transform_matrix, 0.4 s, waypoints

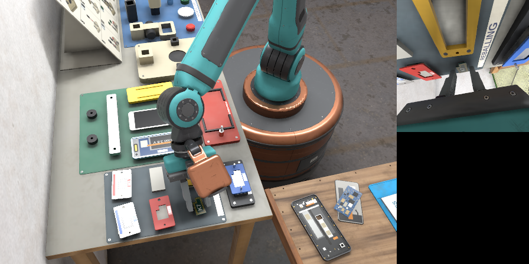R 784 -198 25, 55 27 -79, -45 89 0, 31. Camera 1170 -135 772, -62 -10 -78, -17 99 0
matrix: -0.708 -0.446 0.547 0.784 -0.354 0.895 0.272 -0.198 -0.611 -0.002 -0.792 0.025; gripper: 0.031

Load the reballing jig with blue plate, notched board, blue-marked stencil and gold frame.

matrix: -0.715 -0.434 0.548 0.784 -0.347 0.901 0.261 -0.197 -0.607 -0.003 -0.795 0.024; gripper: 0.027
